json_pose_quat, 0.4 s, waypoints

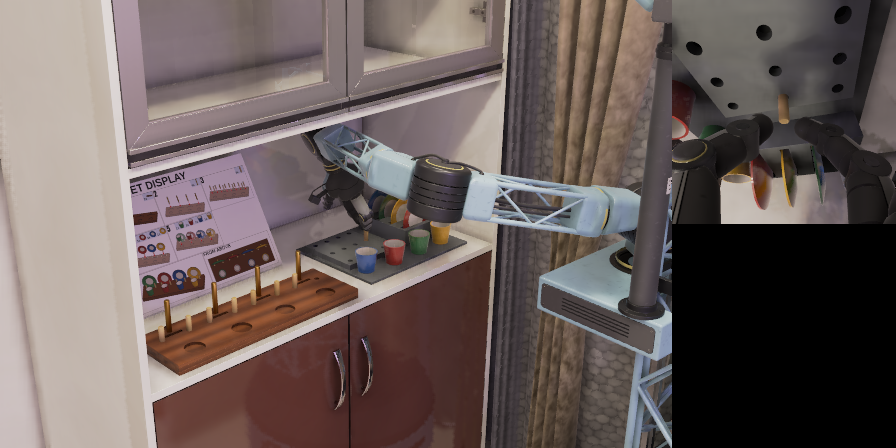R 735 256 84, -2 -42 -91, 98 -18 6, 19, tips 0 -23 176, 30 125 157, 0 20 178, -30 122 159. Camera -949 1700 970, 72 -58 -37, -63 -77 -1
{"arm": {"position": [0.735, 0.256, 0.084], "rotation": [0.161, 0.754, 0.620, -0.147], "gripper": 0.019, "thumb": [0.000, -0.023, 0.176], "index": [0.030, 0.125, 0.157], "middle": [0.000, 0.020, 0.178], "ring": [-0.030, 0.122, 0.159]}}

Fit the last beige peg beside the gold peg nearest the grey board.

{"arm": {"position": [0.736, 0.242, 0.056], "rotation": [0.163, 0.754, 0.620, -0.146], "index": [0.030, 0.124, 0.157], "middle": [0.000, 0.020, 0.179], "ring": [-0.030, 0.125, 0.156]}}
